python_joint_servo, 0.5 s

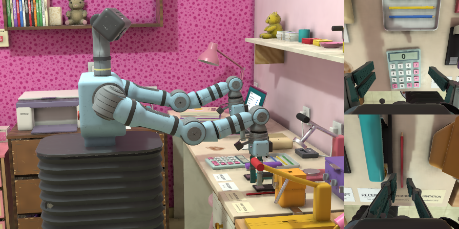R joints 63 -3 44 -2 -107 1, 549 -187 58, 0 0 -100, 2 -100 0, 24. L joints 70 0 42 0 -106 0, 581 212 115, 10 0 -99, 0 -100 0, 120. Torso joints 237. Camera 38 -1960 657, 12 97 -19, 99 -12 -2
right.servo_j([1.096, -0.054, 0.765, -0.028, -1.865, 0.016])
right.gripper.move(0.024)
left.servo_j([1.223, 0.000, 0.725, -0.002, -1.846, 0.000])
left.gripper.move(0.120)
torso.move(0.237)

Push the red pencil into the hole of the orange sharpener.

right.servo_j([1.049, -0.052, 0.720, -0.029, -1.774, 0.015])
right.gripper.move(0.017)
left.servo_j([1.222, 0.000, 0.726, -0.002, -1.846, 0.000])
